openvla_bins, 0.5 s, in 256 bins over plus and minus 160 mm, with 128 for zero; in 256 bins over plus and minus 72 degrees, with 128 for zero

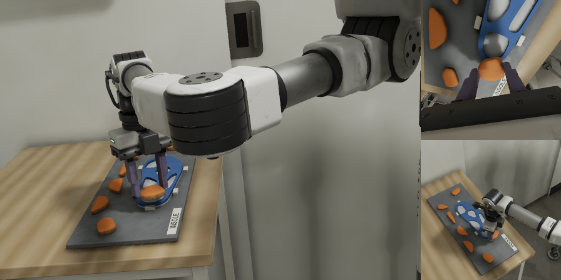R -116 87 1038, 11 94 32, 86 -25 45, 46. Base. Camera 471, -11 -94 -33

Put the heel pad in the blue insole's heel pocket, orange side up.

126 126 152 119 52 102 84 128 128 128
